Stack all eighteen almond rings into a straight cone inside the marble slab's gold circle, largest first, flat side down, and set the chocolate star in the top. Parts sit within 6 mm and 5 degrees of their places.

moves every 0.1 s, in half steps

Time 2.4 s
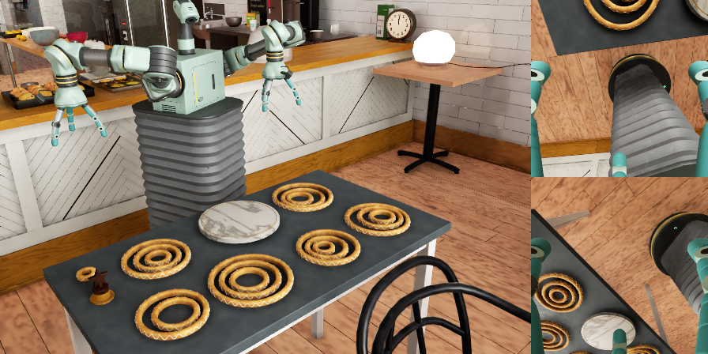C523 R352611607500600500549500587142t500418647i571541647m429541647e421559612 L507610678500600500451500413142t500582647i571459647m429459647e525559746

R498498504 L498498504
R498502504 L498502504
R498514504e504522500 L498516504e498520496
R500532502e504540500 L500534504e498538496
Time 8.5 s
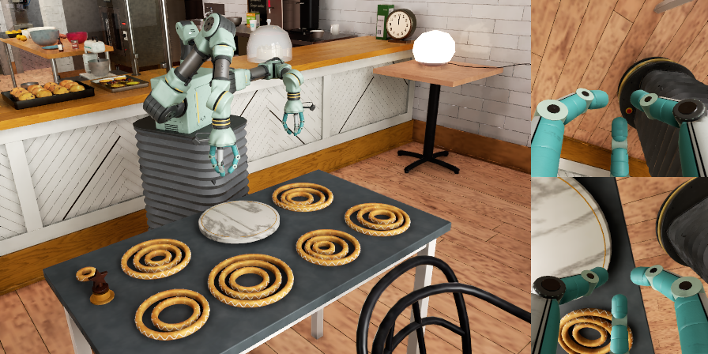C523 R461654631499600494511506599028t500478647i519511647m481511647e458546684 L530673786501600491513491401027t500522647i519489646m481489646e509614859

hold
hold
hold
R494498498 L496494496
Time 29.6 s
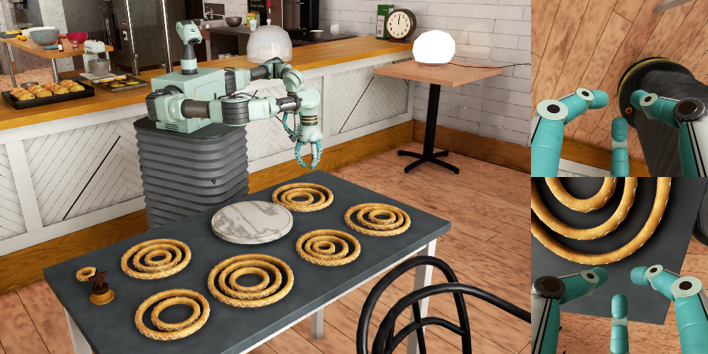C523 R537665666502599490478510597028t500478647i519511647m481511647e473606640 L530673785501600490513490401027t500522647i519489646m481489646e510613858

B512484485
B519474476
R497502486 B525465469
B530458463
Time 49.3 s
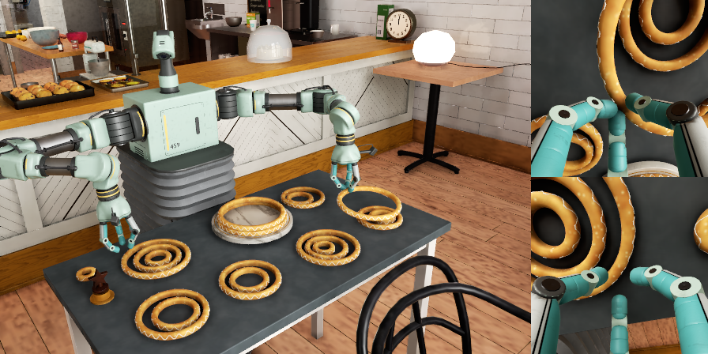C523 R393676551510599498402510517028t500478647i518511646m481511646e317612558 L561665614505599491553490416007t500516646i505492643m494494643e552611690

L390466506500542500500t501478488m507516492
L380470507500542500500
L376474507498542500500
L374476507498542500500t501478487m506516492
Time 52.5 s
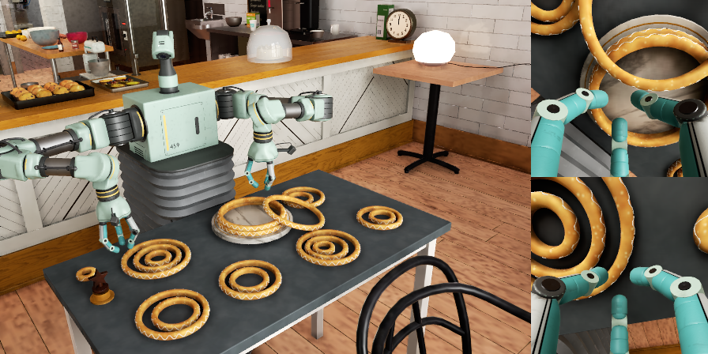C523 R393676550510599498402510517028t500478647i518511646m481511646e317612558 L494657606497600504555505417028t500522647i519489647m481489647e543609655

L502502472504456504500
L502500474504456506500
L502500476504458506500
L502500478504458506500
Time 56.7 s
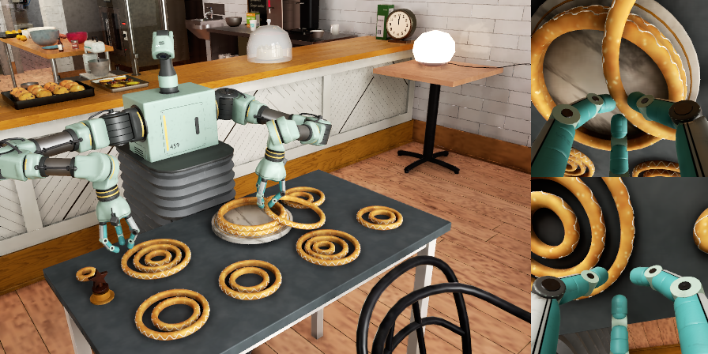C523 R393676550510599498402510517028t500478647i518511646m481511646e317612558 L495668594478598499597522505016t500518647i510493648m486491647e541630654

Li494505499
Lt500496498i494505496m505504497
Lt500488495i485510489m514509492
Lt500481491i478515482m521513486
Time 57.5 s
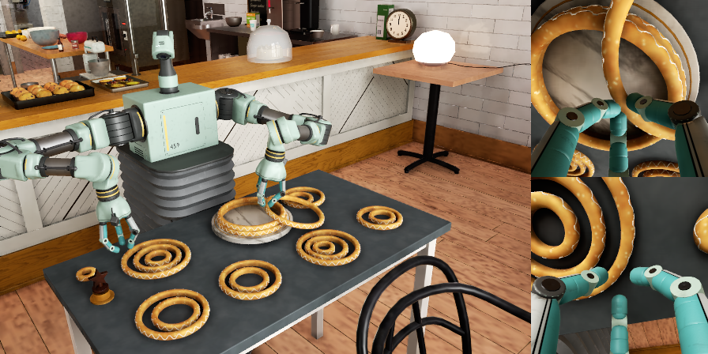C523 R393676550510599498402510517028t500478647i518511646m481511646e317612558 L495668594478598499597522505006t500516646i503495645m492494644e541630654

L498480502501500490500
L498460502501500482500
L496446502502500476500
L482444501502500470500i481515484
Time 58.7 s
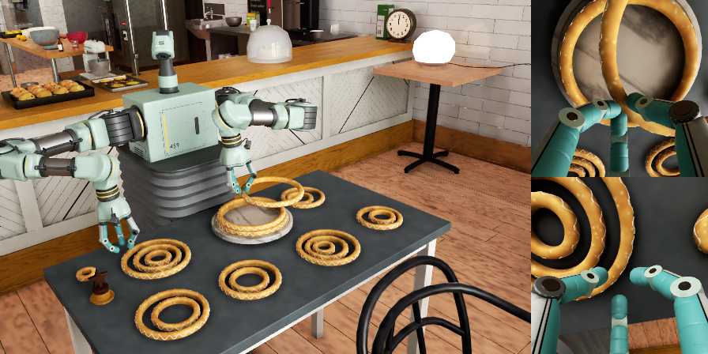C523 R393676550510599498402510517028t500478647i518511646m481511646e317612557 L475656593511599501599489506006t500517646i503495645m492495644e526609631

L430498497
L434500497
L442500498
L456500501
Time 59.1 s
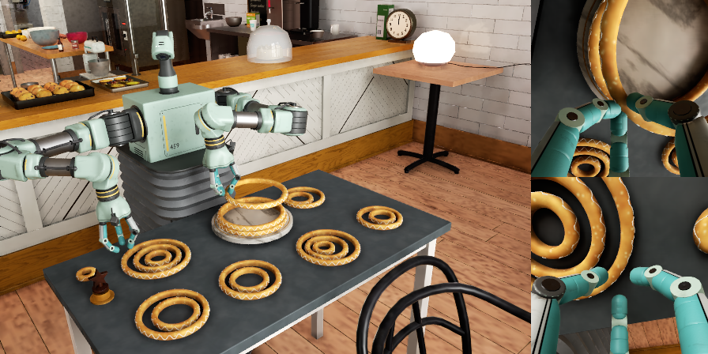C523 R393676550510599498402510517028t500478647i518511646m481511646e317612557 L462656592510599501599490506006t500517646i503495645m492495644e517610624

L472498502
L486498501
L494496502
hold
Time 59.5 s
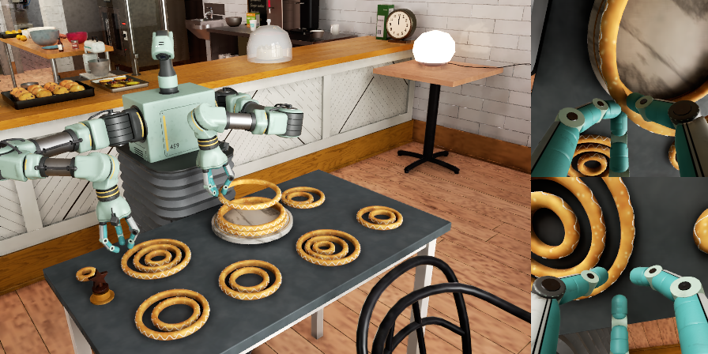C523 R393676550510599498402510517028t500478647i518511646m481511646e317612557 L458656592510599501599490506006t500517646i503495645m492495644e515611621

hold
R500510502 L502506502
R500522500 L502516500
R500530500 L502532498
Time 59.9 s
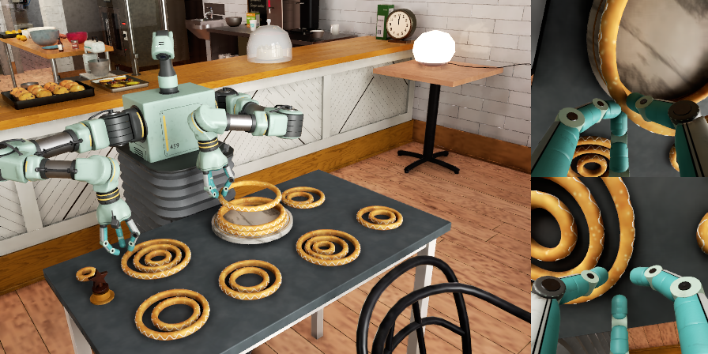C523 R393679550510599498402510517028t500478647i518511646m481511646e317612557 L459658592510599501599490506006t500517646i503495645m492495644e515611622

R500528500t500505500i497498500m503498500 L502542498
R500522502t500506500i496498500m504498500 L502550500500500498500
R500516504t500506500i496498500m504498500 L502548502
Ri496498500m504498500 L500538504
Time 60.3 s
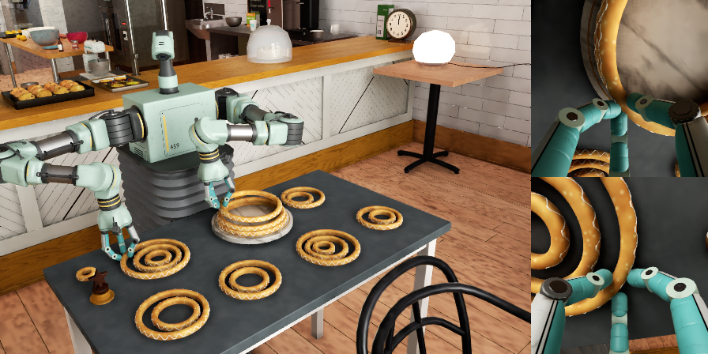C523 R393683550510599498402510517019t500483647i515509647m485509646e318613557 L459667591511599501599489506006t500517646i503495645m492495644e515617622

Rt500500499i496498500m504498500 L500526502t500486493i486511488m513508491
Rt500504498i496498498m503498498 L500514502t500495498i495504497m505503498
Rt500512495i488493493m511493493 L500506502t500501500i501500500m499500500
R500500502t500519491i481488487m519488488 Lt500502500i502499500m498499500
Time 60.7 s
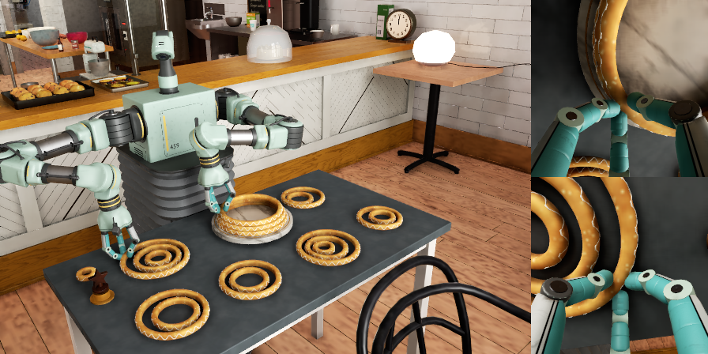C523 R393683550510599498402510517012t500485646i509508645m489508645e318614557 L459670591511599501599489506008t500518647i504494646m491494644e515620622

Rt500520489i481486486m520487486 Lt500503500i502498500m497498500
Rt500520489i487486490m515486489 Lt500504500i503498500m497498500
Ri490486491m512486490 Lt500508500i514494501m492495501
Rm511485490 L500498502t500504500i514495501m492496502
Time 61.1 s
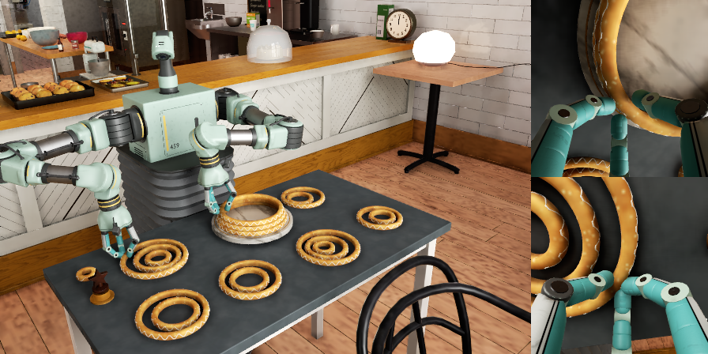C523 R393683550510599498402510517007t500485646i505508643m493508644e318614557 L459670591511599501599489506023t500525647i512490646m485491645e515620622

Ri491485491 Lt500501500i512496501m493496502
R500496502 L500494502m496498501
R500484502i492484491m510484490 L500484502500502502500m497499501
R500466502 L502472502
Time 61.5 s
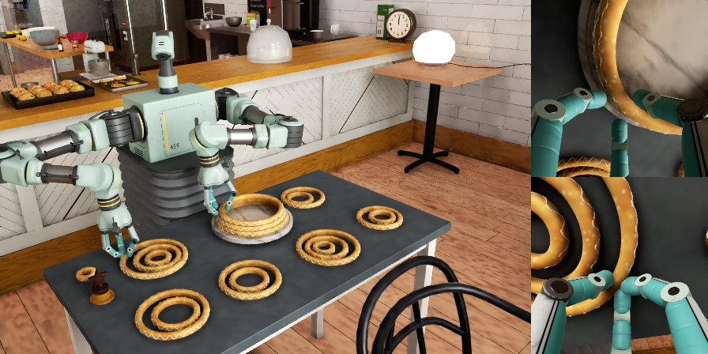C523 R393682550510599498402510517007t500485646i505507643m493508643e318614557 L459669591510599501599490505032t500524647i520487647m480488646e515620622

R500436502 L512458499498504502500
R502412504t500521488i493485492m509484491 L527450492498506502500
R507400508500498500500 L549456482500506502500
R513404511500494500500i495484493m509485491 L572470473500506504500t500506500i505498500m495497500
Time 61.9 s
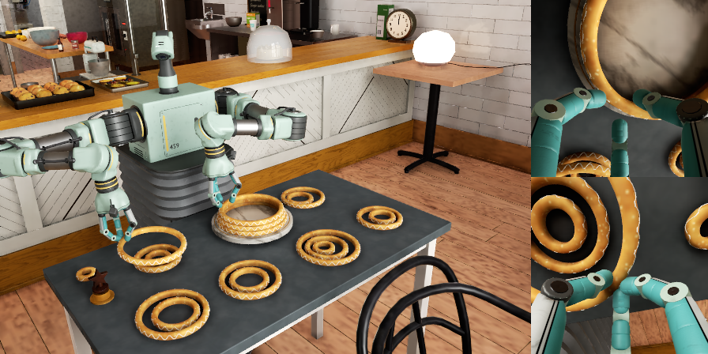C523 R393668551510599498402510516007t500484647i505507643m492507644e317611557 L465662589509600500600491502033t500525647i521487647m479488647e518614624

R523416516500490500500 L594484463500506504500t500514500i513493500m488493500e543488539
R536430521500490500500 L609492456500506502500t500521500i519490500m481489500
R546446529500488500500i496484493m508485491 L615496452500506502500t500524500i522487500m478487500
R557460536500488500500e560466464 L617500451498506502500t500525500i523487500m476486500
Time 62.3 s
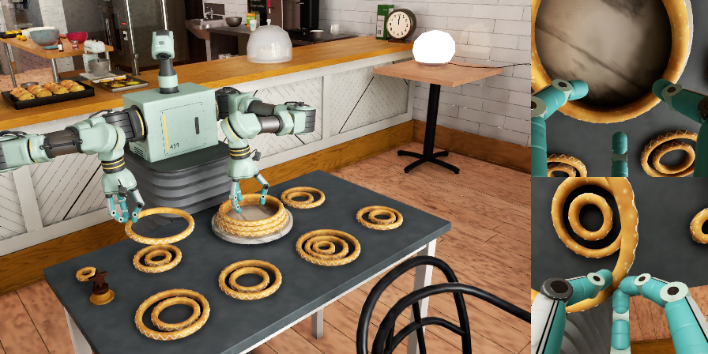C523 R400656554510600499401510509007t500484647i505506643m492506643e323605553 L484661580507600501600493498083t500550647i542476647m458476647e526611631

R569474545500488498500t500523487i497484494m507484492e575464460 L617502451498508502500t500523500i524486500m476486500
R584482552500488498500e595464455 L617504453498508502500t500526499i524486499m476486499
R597488559500488498500e617466453 L617508453t500519500i518490499m483490499
R607490566500488500500i499484494m506484492 L617510453498506502500
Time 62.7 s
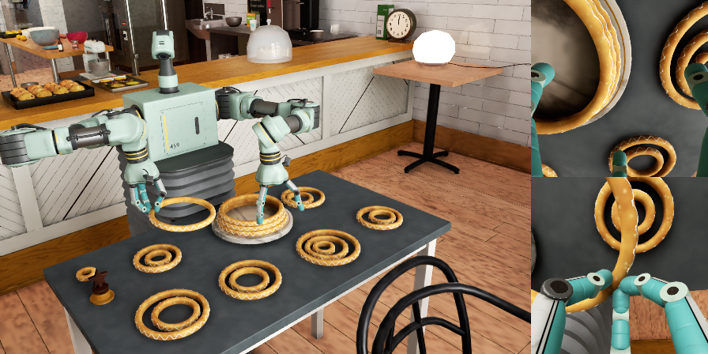C523 R415653563510599500401510502007t500484647i505506643m492506644e339598545 L505662570505600500600495494142t500580647i570460647m430460647e529610635

R611492568500488498500 L617514451498506500500t500504500
R613494570500488498500 L615518454498508500500
R613494570500488498500t500523486i499484495m505483493 L609522454500506500500
R612496572500488498500 L601526459500506502500
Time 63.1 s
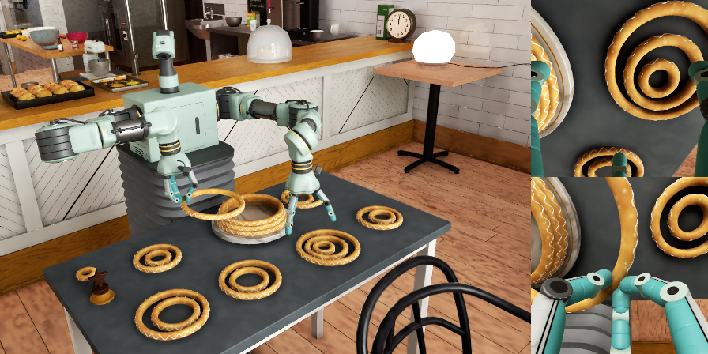C523 R436653575510600500401510494007t500483647i506506643m493506644e367594539 L526666561504600500599496490142t500583647i572459647m429459647e527610633

R611496570502486498500 L588534464498506502500
R605498567502486498500 L574542469498508502500
R592496557500488498500 L554548476498508500500
R574496547500490498500 L535546485500506500500
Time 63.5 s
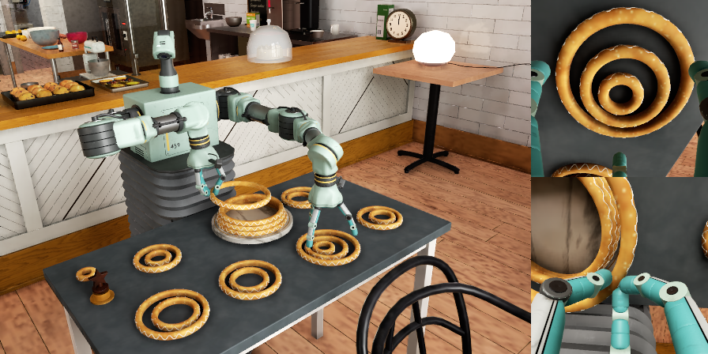C523 R455653586510600501401510486007t500483647i506505643m493506644e393592541 L539674555502600500599498485142t500582647i571459647m429459647e518613624

R550496532500490498500 L516540497500504500500
R530498522 L504526502500504500500
R513498511 L498514504
Rt500525485i500485495
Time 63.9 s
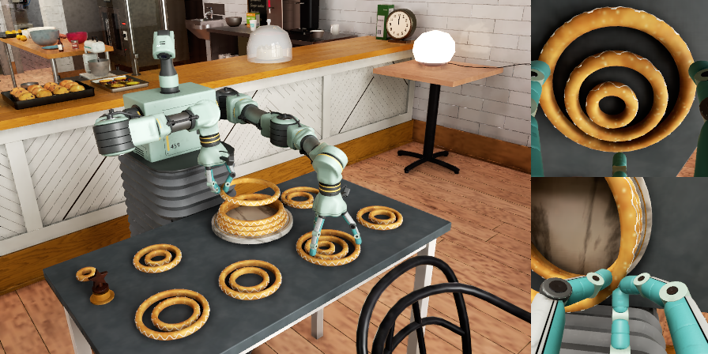C523 R460653589510600502402510483007t500483647i506505643m493506644e401592543 L541679554501600500599499483142t500582647i571459647m429459647e511617619

hold
hold
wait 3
Lt500502499i502499499m498499499
Lt500510494i509495495m491494495
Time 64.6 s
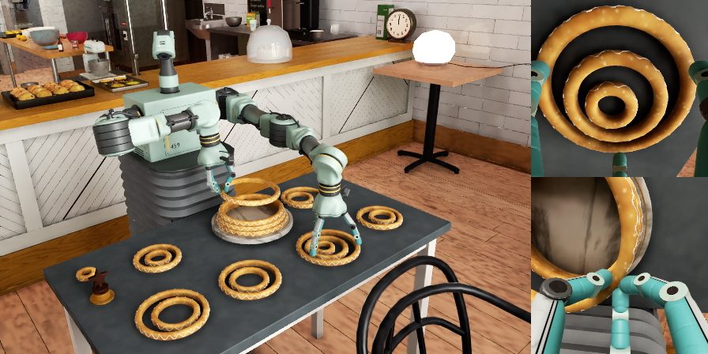C523 R460653589510599502402510483007t500483647i506505643m493506644e401592543 L541679554501600500599499483142t500583647i572459646m429459647e511617619

Lt500519487i518490488m482490488
Lt500522483i520488484m479488484
Lt500516487i516491487m484491487
Lt500508492
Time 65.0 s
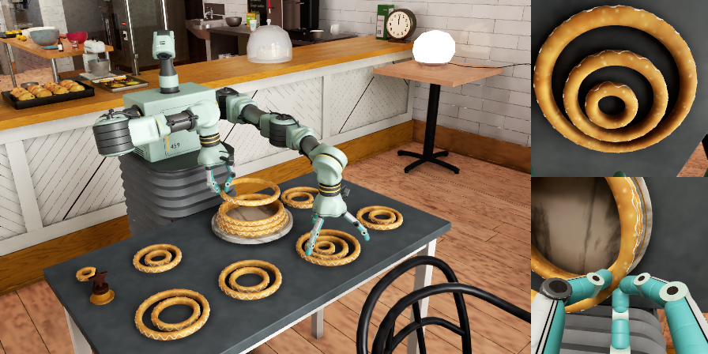C523 R460653589510599502402510483007t500483647i506505643m493506644e401592543 L541679554501600500599499483142t500606630i592447632m408447632e511617619

hold
Lt500501499i501499499
Lt500498502i498501501m501501501
R500502506 L495508510t500497502i497502502m503501502
R503512508 L495524510t500499501i499500500m501500500
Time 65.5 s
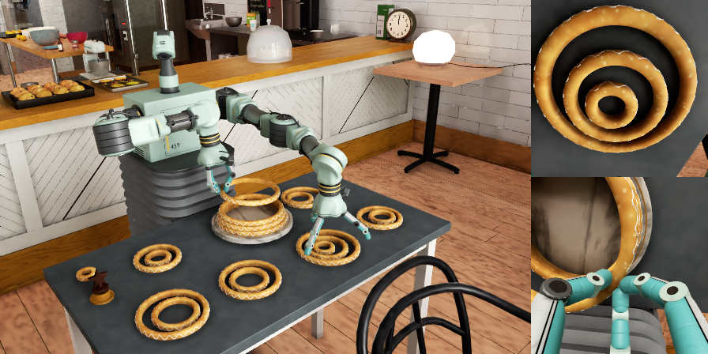C523 R460653589510599502402510483007t500483647i506505643m493506644e402592543 L541679554502600500599498483142t500607629i594446630m406446630e511617619

R503528510 L495536510t500497503i497502502m503502502
R501540510 L495536508t500496504i495502503m503502502
R497548508 L495526508t500496504i495503503m504502502
R496550506500498498500 L497514508t500498501i499501501m501500500
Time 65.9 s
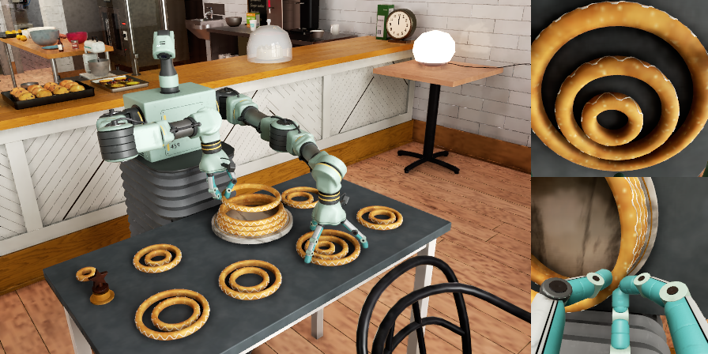C523 R461660591510599502402510483007t500483647i506505643m493506644e404597543 L540686554501600500599499483142t500603633i589448633m410448633e511621619

R496544504 L497504508t500499501i499501501m502501501
R496532504500500500500t500523487i498490497m506489494 Lt500497502i498501501
R496518502500500500500t500511495i499496499m503495498 Lt500495504i496502503m504503503
R498508502t500499500i501500500m499500500 Li496502503m504503503
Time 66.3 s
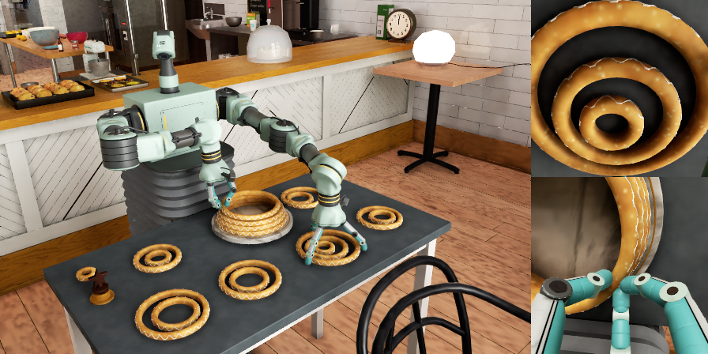C523 R460667591510599502402510482007t500484647i506506644m493506644e404602542 L541687554501600500599499483142t500599635i587450634m412449634e511621619

Rt500497500i502500500m498500500 Lt500499500i499500500m501501501
R500500502t500496500i503501500m497501500 Lt500495502i493504504m507504504
Rt500496500i504502500m496502500 Lt500488506i483510509m516509509
Rt500493500i510505501m491504501 Lt500482508i475515512m525514512
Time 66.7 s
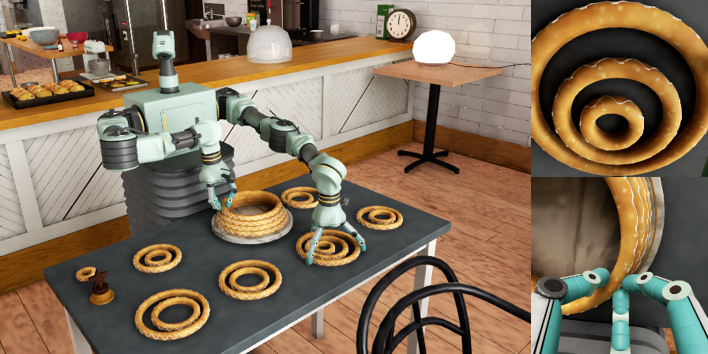C523 R460667591510599502402510482014t500479647i508507644m490508644e404602542 L541687554501600500599499483142t500597636i585451635m415451636e511621619

Rt500496500i511505502m490504502
Ri509503502
Ri506502502m495502502 Lm522512510
hold
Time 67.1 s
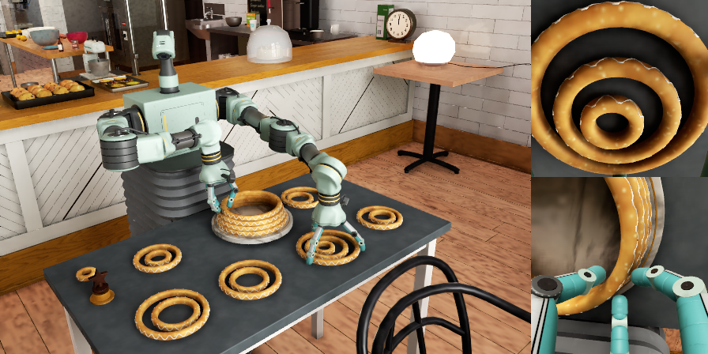C523 R460667591510599502402510482032t500475647i520512646m480512646e404602542 L541687554501600500599499483142t500595637i584452637m416452637e511621619

hold
R498486502500502500500 L496488506
R498474500 L495474508
R497460492500504502500 L489448511
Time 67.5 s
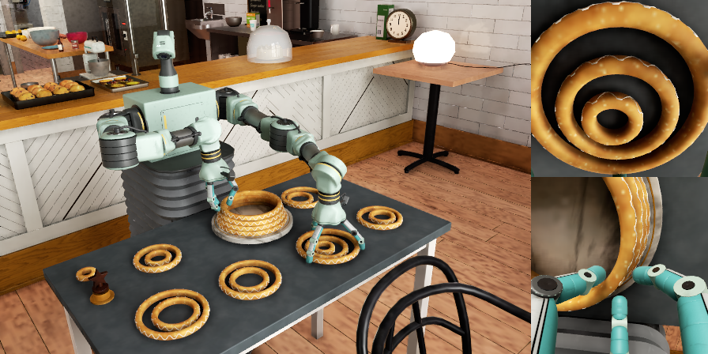C523 R460665591510599502402511483033t500475647i521512646m479512647e404601542 L540684554501600500599499483142t500595638i583452637m417452637e511620619

R495456480500506504500 L481430519
R491464459498508504500 L464418531
R487480437498506502500t500498500i502501500m498501500 L449418540
R482498413498506502500t500490500i509505500m491505500 L435424547e554470554
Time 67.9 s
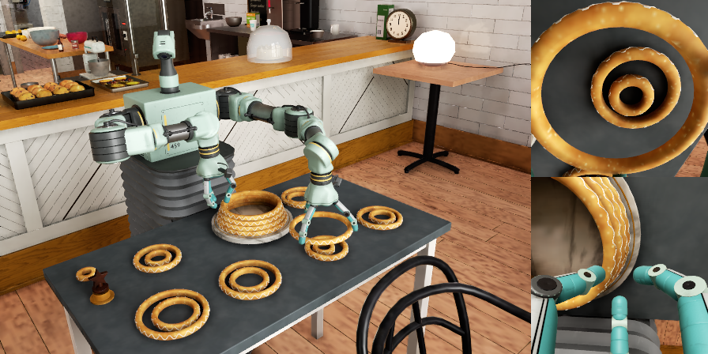C523 R459660582508600501401508487035t500474647i522513646m478513647e398597541 L534671559502600500599498483142t500595638i583452637m417452637e523613629

R478510395500506502500t500482500i516509500m484509500 L431434549
R476518383500508502500t500477500i521512500m479512500 L424446552
R475520381500508502500t500475500i523513500m477514500 L416454558
R475520381498508502500t500474500i524514500m476514500 L404464565
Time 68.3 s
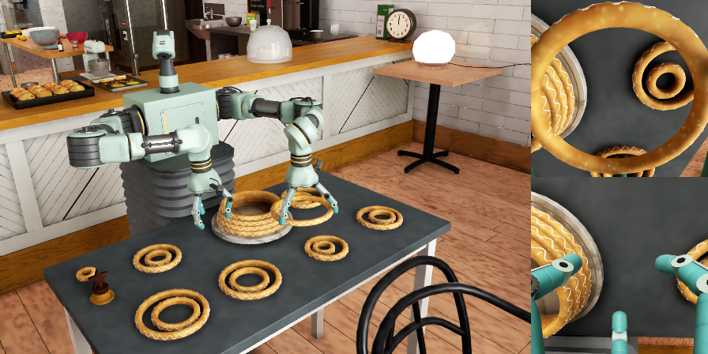C523 R454663561507600501401507491092t500445647i546527647m454527648e385598538 L520662569502600499599498483142t500595638i583452637m417452637e531609638

R477520381498506504500t500473499i524514499m476514499 L399472571
R477520381498506504500t500478499i521512499m479512499 L393482574
R477522381498506504500 L391490576t500484507i479512510m521512510
R475522381498508502500 L391498574
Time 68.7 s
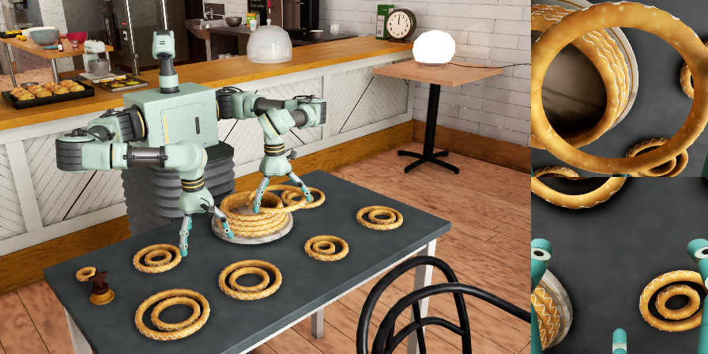C523 R450667539505600501400505495142t500419647i570541646m429541647e378600538 L502659582502600499599498483142t500595638i583452637m417452637e535609643

R475520381498508502500t500498500 L393504572
R476520383498508502500 L406514563
R478520383498506502500 L424522552
R478520383498506502500 L450526534
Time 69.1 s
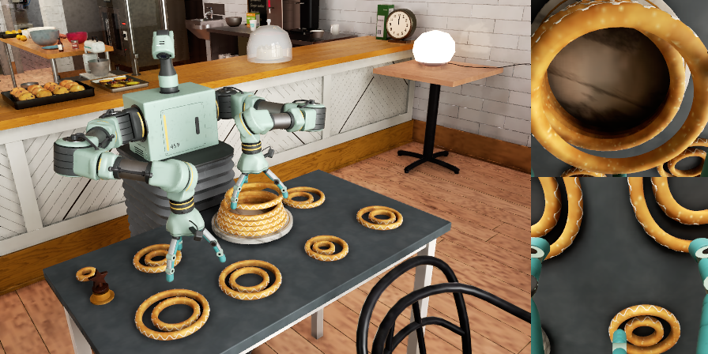C523 R445672517503600501400503500142t500417647i571541646m429541647e376603537 L486662593502600499599498483142t500595638i583452637m417452637e535613642

R479520381498506502500t500501500 L473526520
R480520385498508502500 L491518509
R478518389496508504500
R481514401496508504500
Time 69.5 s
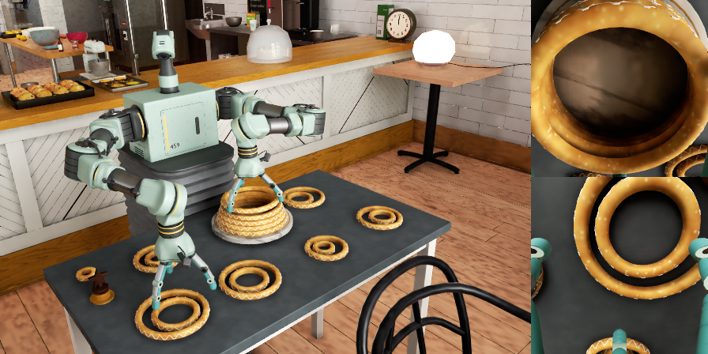C523 R441676496501600501400501505142t500418647i571541646m429541647e382606537 L484665594502600500599498483142t500595638i583452637m417452637e534616641

R484512417498506502500
R488508441498506502500
R491504463 Lt500483507m520513510
R495500482
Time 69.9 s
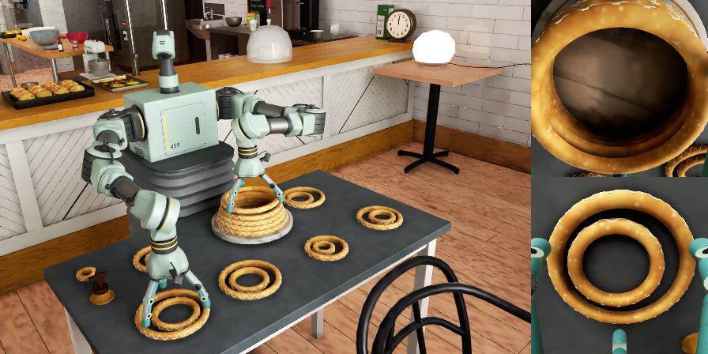C523 R439678485500600501400500508142t500418647i571541646m429541647e392610538 L484665594502600500599498483142t500595638i583452637m416452637e534616641

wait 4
Li480513509m521512509
hold
R498496506
hold
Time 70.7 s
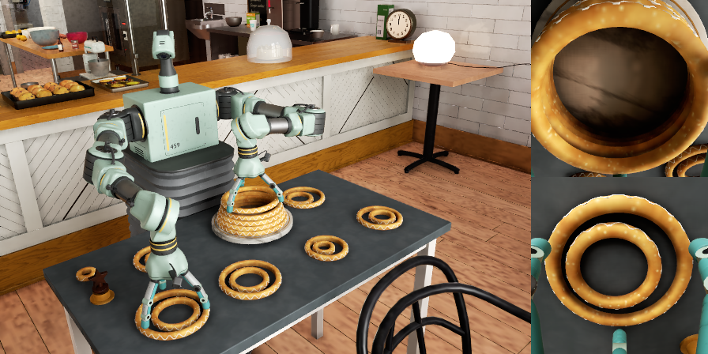C523 R439678484500600500400500508142t500418647i571541646m429541647e393610538 L484665594502600500599498483142t500595638i583452637m417452637e534616641

hold
R498496506
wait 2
Rt500499500i501500500m499500500
Rt500493496i506503497m494503496
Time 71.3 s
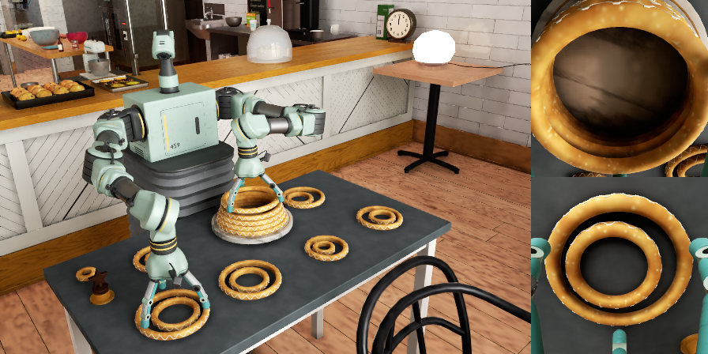C523 R439678485500600500400500508142t500417646i572542646m428541647e393610538 L484665594502600500599498483142t500595638i583452637m417452637e534616641

Rt500483490i515508491m485508491
Rt500477484i520512485m480512485
Rt500481485i518511485m482511485
hold
